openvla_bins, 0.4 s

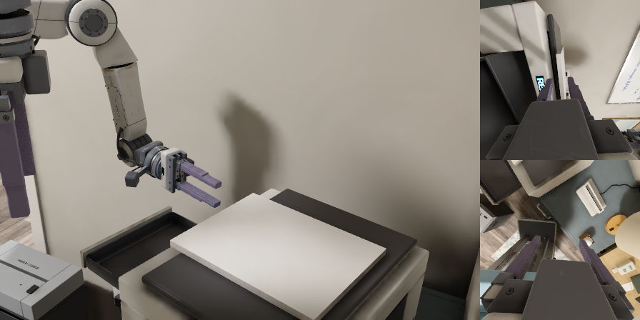R -226 24 523, -2 90 43, 29 41 -86, 80. L -50 63 972, 73 36 -58, 7 -89 -46, 31. Camera 673, 2 -91 -42

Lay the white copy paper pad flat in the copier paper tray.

128 128 128 128 128 128 255 129 130 128 126 126 125 99
